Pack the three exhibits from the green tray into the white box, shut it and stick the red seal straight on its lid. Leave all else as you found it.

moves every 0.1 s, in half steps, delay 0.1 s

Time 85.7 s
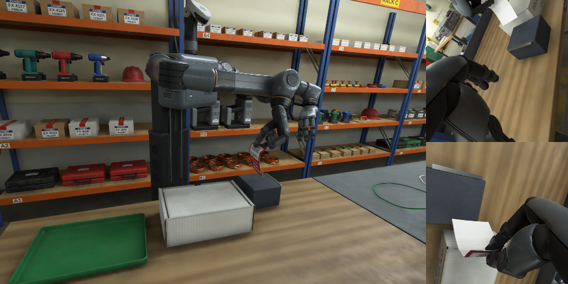C517 R536557424425564486563566459000t516538623i524549624m506545567r487542560e470504432 L601564484510598481549512586096t517513622i529394623m506393625r482393621e579529599

B512499429
B512499425
L498500498 B512499421
B513499420
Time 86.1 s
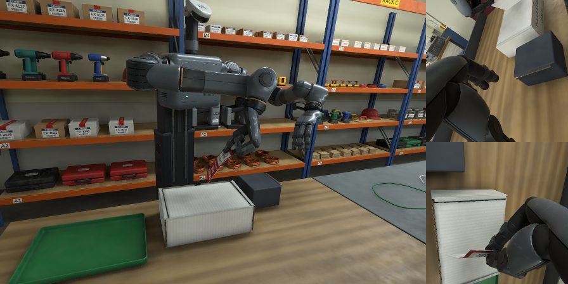C517 R509557408423564503553566447000t516538623i524549624m506545567r487542560e447504430 L586564453506598479566512574096t517513622i529394623m506393625r482393621e589529570

R498498500 B513499420
B513499422
Rt503505499m500500501 B512499426
B511499431
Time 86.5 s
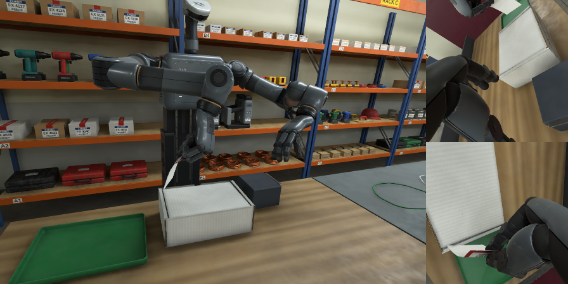C517 R476557397426564521539566436000t516538623i524549624m506545567r487542560e421504433 L561564422501598478582512556096t517513622i529394623m506393625r482393621e592529535

B510499438
L502498502 B509499446
R502498502 B507499455
B505499464
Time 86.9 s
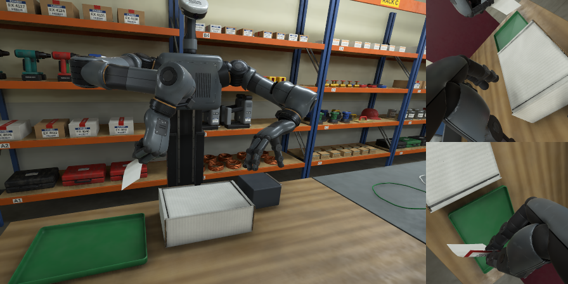C517 R450557394431564534527566430000t516539624i524549625m506545567r487542560e401504440 L539563403497598479591511540096t517513622i529394623m506393625r482393621e589529508

R504500502 B504499475
L504500504 B503500486
R504498500 L506500503
R504498500
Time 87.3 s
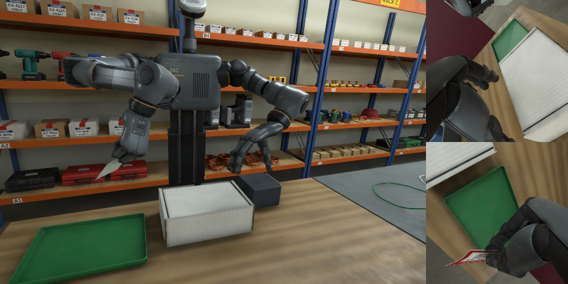C517 R441557394434564538522566428000t516539624i524549625m506545567r487542560e393504444 L530564398496598479593511534096t517513622i529394623m506393625r482393621e586529496

L502498502
hold
hold
hold
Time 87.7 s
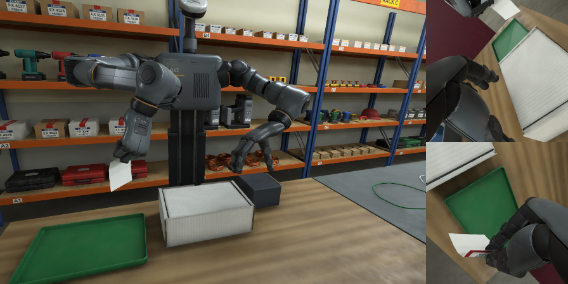C517 R442557394433564538522566428000t516539624i524549625m506545567r487542560e394504444 L530563398496598479593512534096t517513622i529394623m506393625r482393621e586529496

hold
hold
R524502498502492498500 Lt500498501i500501501m500502500r500502500
R549504497506482497500 Lt499493502i499507501m500507500r501507500
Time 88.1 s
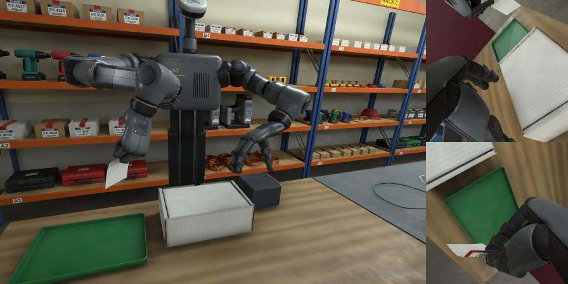C517 R442557394433564538523566428000t516539624i524549625m506545567r487542560e394504444 L530563398496598479593512534096t517513622i529394623m506393625r482393621e586529496

R562504498511466493500 Lt499488502i499511501m500512500r501512500
R562504500515452489500 Lt500486501i499514501m500512500r501512500
R554504501515446487500t503505499i499495498 Li499512500m500512500r501512500
R544502502513444487500t503506498i499494497m500500499 Li499512500m500512500r501512500
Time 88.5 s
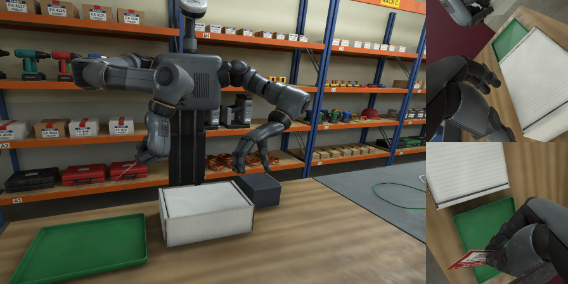C517 R455558393428565524545570444000t516539624i524549625m506545567r487542560e401505442 L530563398496598479593512534079t517502624i528407625m506405624r483406621e586529496

R538502502511442487500t503507498i499492497r500500499 Li499511500m500512500r501512500
R536500502509442487500t503508497i499491496m500500497r500501498 Lt499498498i499512500m500512500r501512500
R536500504507440489500t503508497i499490496 Lt499493499i499512500m500512500r501512500
R534500503505440488500t504510497i499489495r500501498e494496501 Lt500488500i499512500m500512500r501512500
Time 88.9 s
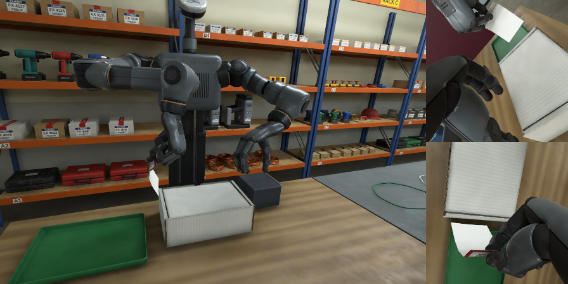C517 R463558393430571498569568475000t517539623i524549624m506545566r487542558e403506441 L530563398496598479593512534059t517496624i526421625m506420625r484420621e586529496

R532502503503442488500m500500499 Lt500488500i499512500m500512500r501512500
R530500503501442490500 Lt500488500i499512500m500512500r501512500
R530502503499440490500 Lt500489500i499506500m500511500r500505500
R530502503497440490500 Lt500489500i500505500m500505500r500505500
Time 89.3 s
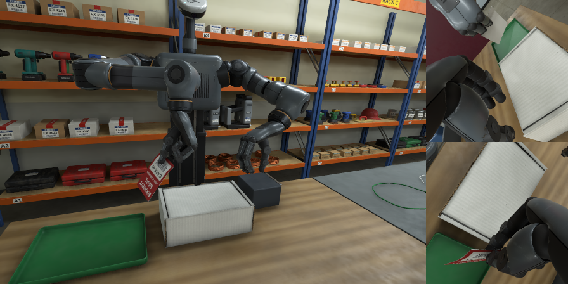C517 R471559393442576471577562510000t517539623i524549624m506545564r486543557e402506441 L530563398496598479593512534031t517482624i525436625m506434625r486435621e586529496

R532502503495442489500 Lt500489500m500504500r500503500
R534500501491442489500 Lt500495500m500501500
R534500501489442489500 Lt500496499i500504499m500503499r500502500
R534502499489442491500 Lt500498500i500501500m500501500
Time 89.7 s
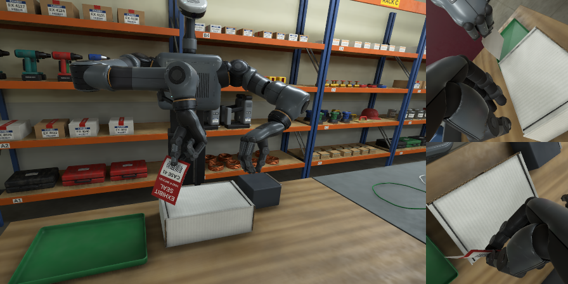C517 R479559392467578446571558541000t517539623i524549624m506545564r486543557e400508442 L530563398496598479593512534016t517472624i525439625m506439625r486438621e586529496

R536504500487442491500t503508497i499491496m500500499r500500499 Lt500498500i500501500
R540504500483444490500t503509497i499490496e492504503 Lt501492498i500504498m500502499
R540502498481448490500t503508497i499491496e496502502 Lt500498500i500499500m500499500
R540502498483452492500t503504499i499494498 Lt500498500m500499500
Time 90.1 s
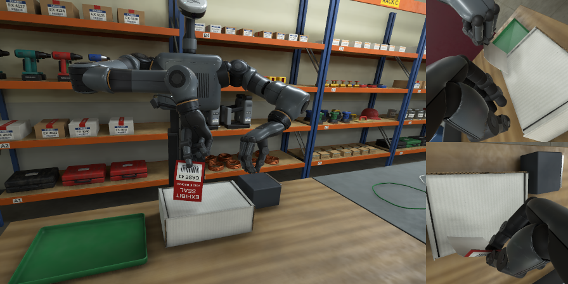C517 R488560392499572431553559561000t517539623i524549624m506545563r486543556e398509443 L530563398496598479593512534009t517467623i524442624m506441624r486439621e586529496

R538504500486460495500t503503499i500495498m500500501r500500501
R536508500488472495500m500500503r500499503
R530510501492484497500t503504499
R523516506t503506498i500498499m500500503
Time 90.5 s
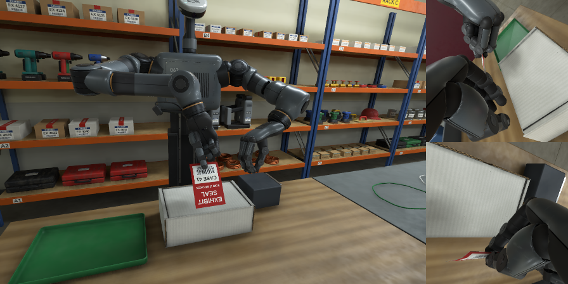C517 R497561391521565427539563567000t517537624i523547624m506544565r487542558e399511443 L530563398496598479593512534011t517467623i525439625m506439624r486439621e586529496

R511524513
R498532520
R492532523
R489526525
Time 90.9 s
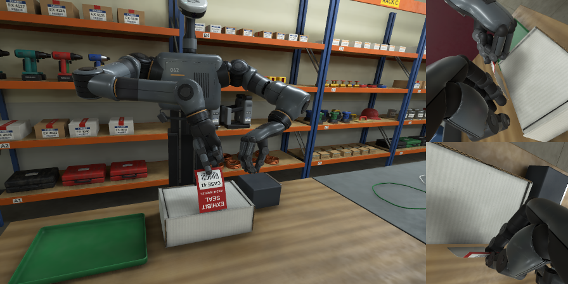C517 R499566394522565427538564567000t517537623i523547624m506545567r487542559e401513443 L530563398496598479593512534011t517467623i525439625m506439624r486439621e586529496

R491524527
R491522527
R491522527
R493522527 L502500502502500500500
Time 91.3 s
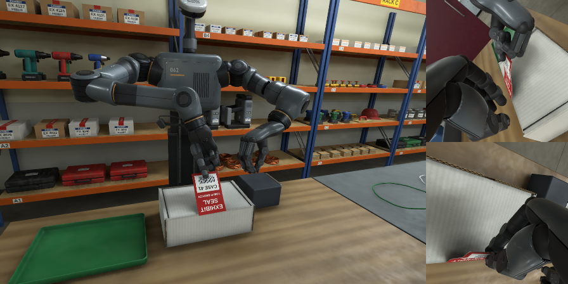C517 R497571400522564427538564567000t517537623i523547624m506545567r487542559e397516445 L530563398496598479593512534011t517467623i525439625m506439624r486439621e586529496

R491522525 L509498509512504499500
R491520525 L517496516524508500500
R494522523500498500500 L507502515528510501500
R494522521 L487510511528510501500
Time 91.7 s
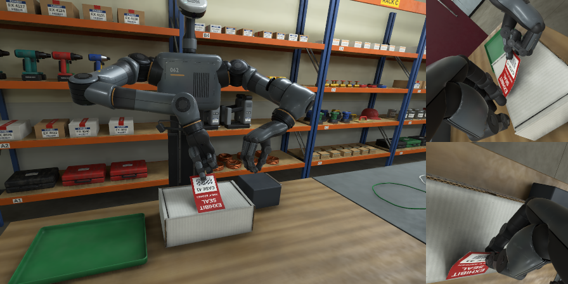C517 R495576406522565427538563567000t517537623i523547624m506545567r487542559e395519446 L532563401495599490594508532011t517467623i525439625m506439624r486439621e586528494

R492520521 L464522500518506500500
R492522523 L447528491
R492522523 L445528489
R494518520 L455522489
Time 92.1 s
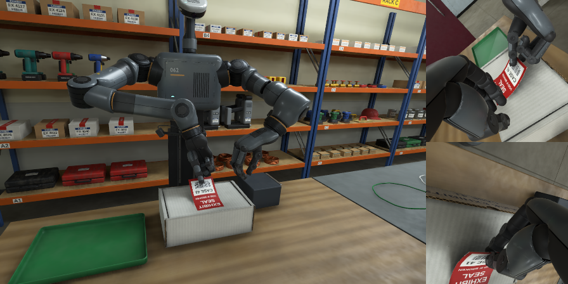C517 R494581411522565427538563568000t517537623i523547624m506545567r487542559e392521448 L524568400494600501596505529011t517467623i525439625m506439624r486439621e581528488

R497512512 L474512495
R499504506 L492504499
L500500500
hold
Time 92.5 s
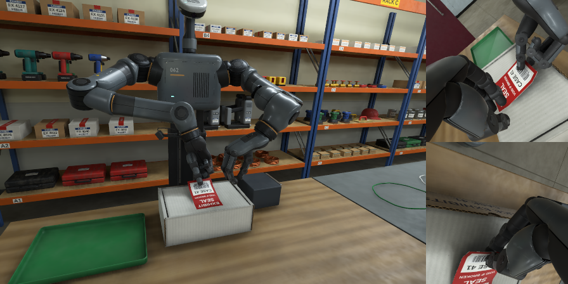C517 R493583413522565427538563568000t517537623i523547624m506545567r487542559e391523449 L519571399494600501596505529011t517467623i525439625m506439624r486439621e578530485

hold
R500498502
L500498502
R500496502 L500498504
hold
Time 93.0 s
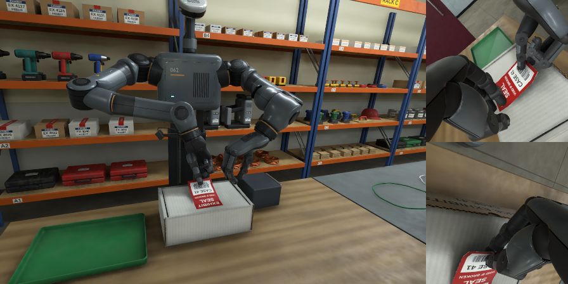C517 R493583413522565427538563568000t517537623i523547624m506545567r487542559e391523449 L519570399494600501596505529011t517467623i525439625m506439624r486439621e578530485

hold
R500500502
hold
L490502497
L473510489
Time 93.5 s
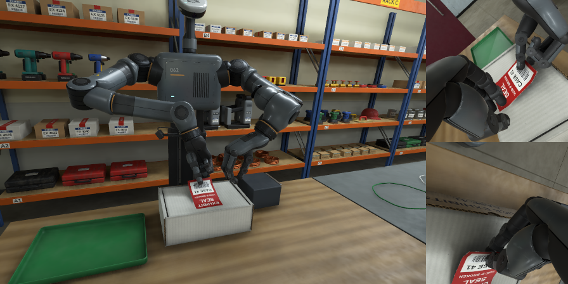C517 R493583413522565427538563568000t517537623i523547624m506545567r487542559e391523449 L519570400494600501596505529011t517467623i525439625m506439624r486439621e578530486

L458518482
L450522479
L446522477
L444522478
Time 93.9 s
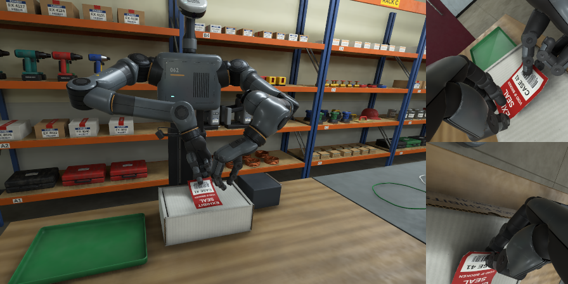C517 R493583413522565427538563568000t517537623i523547624m506545567r487542559e391523449 L510574395494600501596505529011t517467623i525439625m506439624r486439621e572532481

L450524481
L459528484
L473532489
L488532495
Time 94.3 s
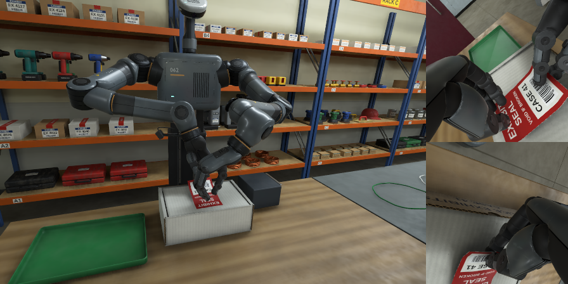C517 R493583413522565427538563568000t517537623i523547624m506545567r487542559e391523449 L500580391495600501596505529011t517467623i525439625m506439624r486439621e564534476

L498528498
L500522500
L500514502
Rt503508499i500499500r500500501
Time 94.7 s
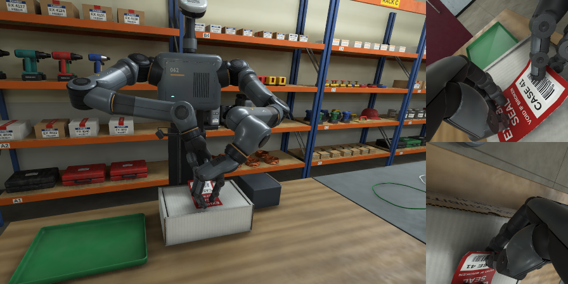C517 R493583413522564427538564567000t517537623i523547624m506545567r487542559e391523449 L499585391494600501596505529011t517467623i525439625m506439624r486439621e562535475

Rt503509498i500498499
Rt503510498i500497499m500500499r500500499
Rt503509497i500494498m500500498 Lt500500501
Rt503511496i499493497r500501498 L502504502
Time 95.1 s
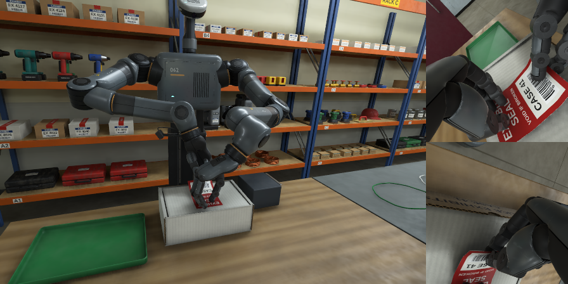C517 R493583413522564427538563568000t517538624i524548624m506545567r487542559e391523449 L499585391495600501596505529011t517467623i525439625m506439624r486439621e562535475

Rt503512496i499491496m500500498r500501498 L502496502t499500501
R500496498t502505498i500495498m500500499r500500499 L500488504
R497492490t500499501i500499500m500500501r500499501 L497482512
R497490488t500496501i500502501 L496486520e517496508
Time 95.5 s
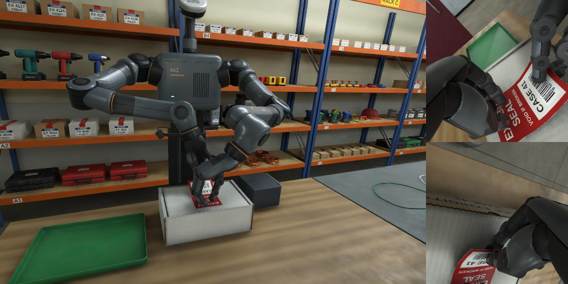C517 R493582413522565427538563568000t517539623i524549624m506545565r486542557e391523449 L499583392495600501596505529011t516467624i525439625m506439624r486439621e562535476

R497494488i500503501 L494492521t501500499
R499496490i500501501 L494496516
R499496492t500498500i500501500 L497500508
R499496494t500493500i501513501m500499503r500499503 L500500502
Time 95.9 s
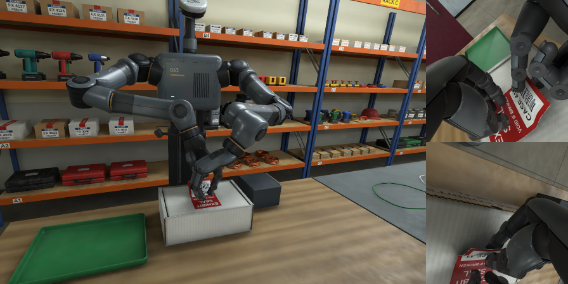C517 R493581410522565427538563568000t517535624i524552625m506545566r487542559e391522449 L498582395494600501596505529011t517467623i525439625m506439624r486439621e565535478

Rt500492499i501517499m500500505r500499505
Rt500494499i501516497m500500506r500499506
Rt500499500i501511497m500500506r500500505
Rr500500503
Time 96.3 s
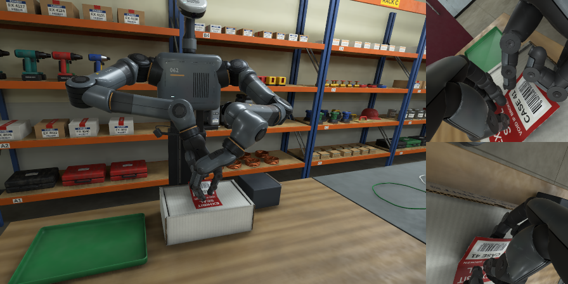C517 R492581409522565427538563568010t516529623i525566623m506544571r487540564e391521448 L498582395494600501596505529011t517467623i525439625m506439624r486439621e565535478

Rr500500502
Ri500500501m500500501
Ri500499502
R502502502i499497502
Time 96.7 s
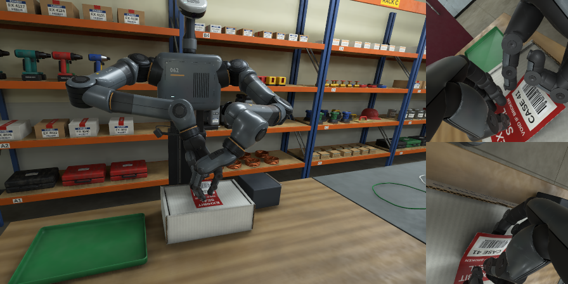C517 R492581409522565427538563568010t517530624i526569623m506544574r487540566e391521448 L498582395494600501596505529011t517467623i525439625m506439624r486439621e565535478

R502502500i499496501
hold
Ri499497501
Ri499497501
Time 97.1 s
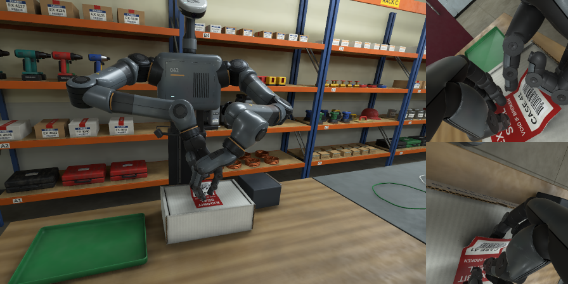C517 R493581410522565427538563568009t517530624i525566625m506544575r487540566e391521448 L498582395494600501596505529011t517467623i525439625m506439624r486439621e565535478

R498502504 L500506500
R495504508i500497500 L500514500
R495504508i500497499 L500516500
R495504506 L498512500
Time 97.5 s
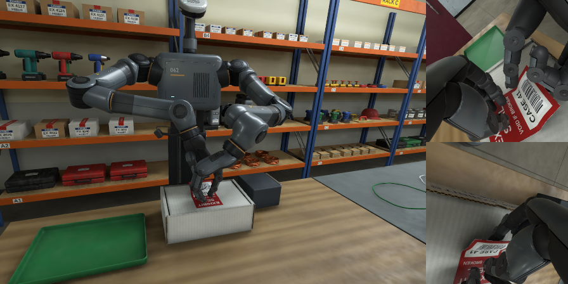C517 R493581411522565427538563568008t517530624i525564626m506544575r487540566e391522449 L498584395494600501596505529011t517467623i525439625m506439624r486439621e565536478

R497502506
hold
R500500502
R500500504
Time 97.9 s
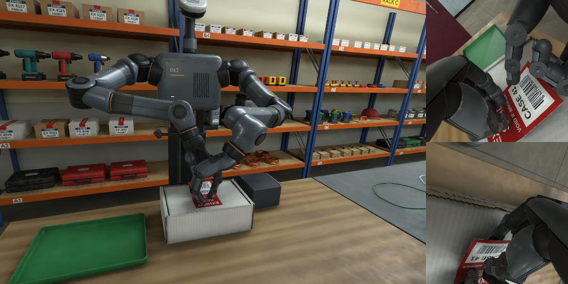C517 R492582411522565427538563568007t517530624i525562625m506544575r487540566e391522449 L498585395494600501596505529011t517467623i525439625m506439624r486439621e565536478

hold
R498500504
Ri500501500 Lt499500501
R498498504
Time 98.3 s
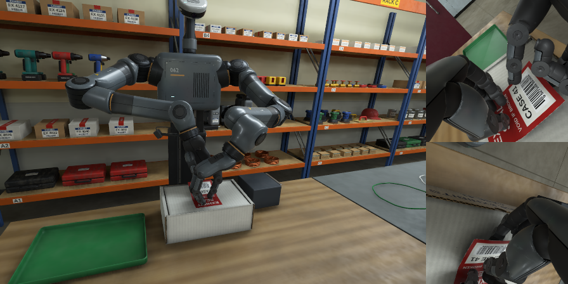C517 R492582412522565427538563568007t517530624i525562625m506544575r487540566e390522449 L498585395494600501596505529011t517467623i525439625m506439624r486439621e565536478

R500498504
R500498504
R500500504
hold
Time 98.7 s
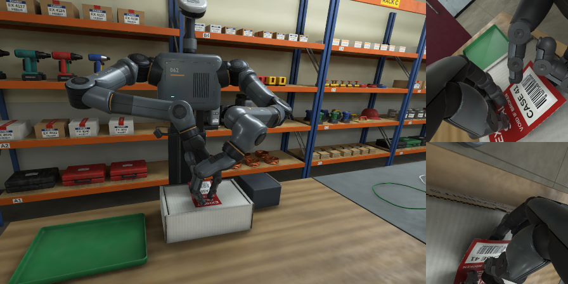C517 R492582412522565427538563568007t517530624i525563625m506544575r487540566e390522449 L498585395494600501596505529011t517467624i525439625m506439624r486439621e565536478

R498500502
R498498502
R500500502
hold
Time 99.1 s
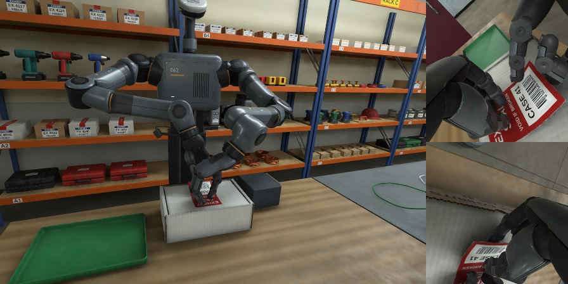C517 R491582413522565427538563568007t517530624i525563625m506544575r487540566e390522449 L498585395494600501596505529011t516467624i525439625m506439624r486439621e565536478

hold
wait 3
R498498500
hold
hold
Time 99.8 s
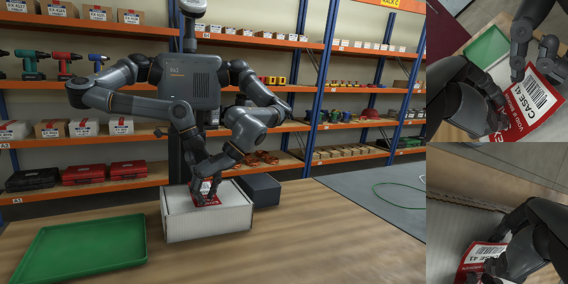C517 R492582413522565427538563568007t517530624i525563625m506544575r487540566e390522449 L498585395494600501596505529011t516467624i525439625m506439624r486439621e565536478

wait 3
R500500502
hold
R500500504
hold
R498500504
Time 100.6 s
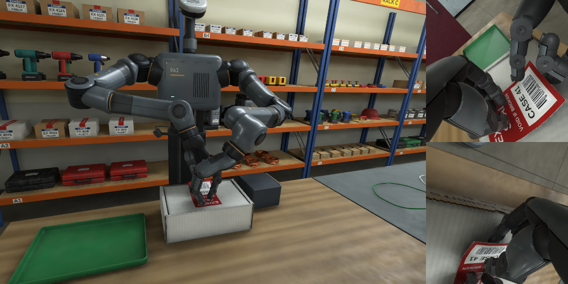C517 R491582413522565427538563568007t517530624i525563625m506544575r487540566e390522449 L498585395494600501596505529011t516467624i525439625m506439624r486439621e565536478

hold
R500500502
R500500502
R499500506
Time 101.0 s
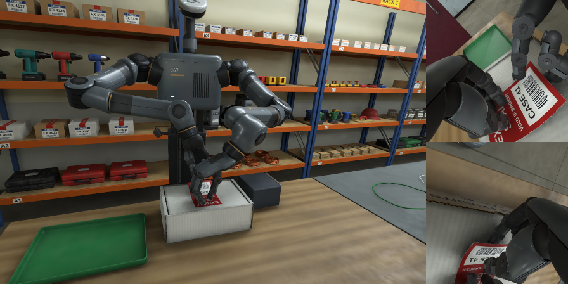C517 R491582414522565427538563568007t517530624i525563625m506544575r487540566e389522450 L498585395494600501596505529011t516467624i525439625m506439624r486439621e565536478

R499500508
R497500508 Lt501500499
R497500508
R497500506
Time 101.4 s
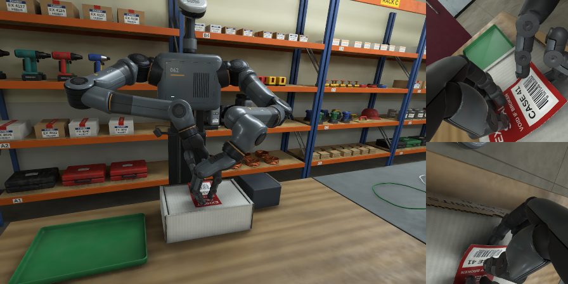C517 R491582415522565427538563568007t517530624i525563625m506544575r487540566e389522450 L498585395494600501596505529011t516467624i525439625m506439624r486439621e565536478

hold
R500500502
hold
R498500502t500498499i500502500 L500500502
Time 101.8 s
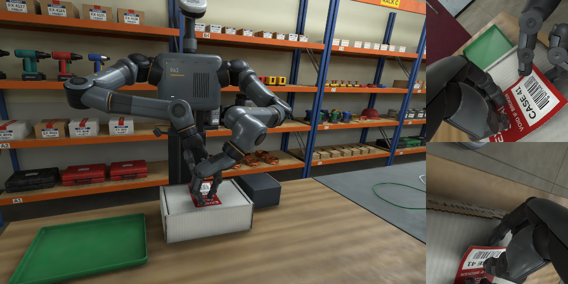C517 R491582416522565427538563568007t517530624i525563625m506544575r487540566e388522450 L498585395494600501596505529011t517467623i525439625m506439624r486439621e565536478

R489496511t500492499i501508500 L499502506500502500500
R474490520502500500500t500487500i501513500 L497504512
R451478507508500503500t500485500i501514500 L497502510500502500500
R433468489514500503500t500490500 L497500506t500501501
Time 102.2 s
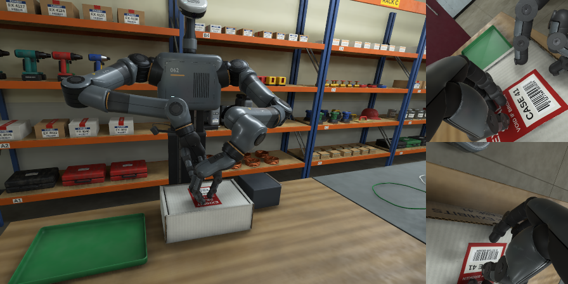C517 R487580419522566428537562569020t517521624i526572625m506544575r487540566e385522451 L498585397494600501596505528011t517466623i525439625m506439624r486439621e565537479

R420464476514500503500 L500490502
R415468469512500503500 L497480506
R413470465512500503500 L493482525
R413472465512500503500 L490496541
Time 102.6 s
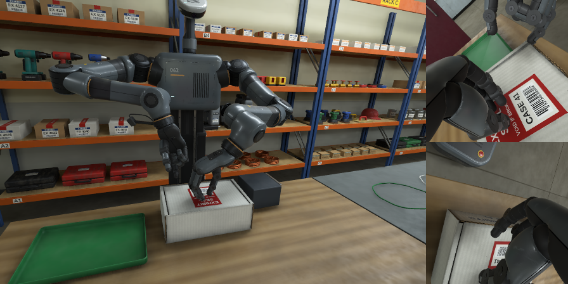C517 R469574413521573434536557574031t516514623i526579625m506544575r487540566e374512456 L497583398494600501596505528012t517468624i525439625m506439624r486439621e566536479

R415472465510500503500 L491512533
R419474468510500505500e471460525 L496520516
R434480471508502503500 L498516504
R452486477506502503500 L500506500
